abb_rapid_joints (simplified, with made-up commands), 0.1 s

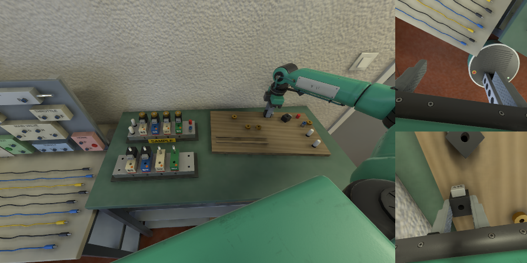R joints 79 75 -88 88 -93 81 -48, 554 -563 40, -1 0 -100, -88 47 1, 29. L joints 7 99 17 123 111 -104 36, 382 447 290, 0 0 -100, 0 -100 0, 110. Torso joints 623. Base. Head -20 49. Camera 127 -27 561, 62 -23 -75, -34 -94 0
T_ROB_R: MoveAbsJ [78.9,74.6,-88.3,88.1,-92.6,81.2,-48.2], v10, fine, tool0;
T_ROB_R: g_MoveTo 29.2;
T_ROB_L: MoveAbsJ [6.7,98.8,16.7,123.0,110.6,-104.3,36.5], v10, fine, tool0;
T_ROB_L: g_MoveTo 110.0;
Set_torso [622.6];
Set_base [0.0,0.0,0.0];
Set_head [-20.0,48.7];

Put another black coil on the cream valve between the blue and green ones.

T_ROB_R: MoveAbsJ [79.5,74.8,-87.9,89.0,-92.6,82.2,-47.5], v40, fine, tool0;
T_ROB_R: g_MoveTo 0.0;
T_ROB_L: MoveAbsJ [6.8,98.6,16.6,123.0,110.6,-104.4,36.5], v10, fine, tool0;
Set_base [0.0,0.1,0.0];
